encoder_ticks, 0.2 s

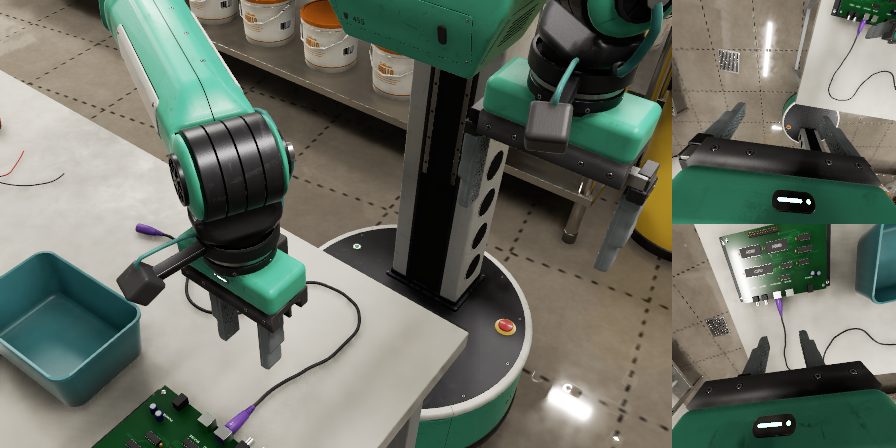R joints 92 -11 -97 53 -84 85 -116, 644 173 130, 1 0 -100, 1 -100 0, 45. L joints -26 125 32 114 119 -78 38, 493 365 287, 0 0 -100, 0 -100 0, 110. Torso joints 598. Camera 912 478 642, -59 -45 -67, -61 79 1
3098,1919,939,2651,1092,3012,723,45,1747,3467,2407,3341,3397,1156,2480,110,598

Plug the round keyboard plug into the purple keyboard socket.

done
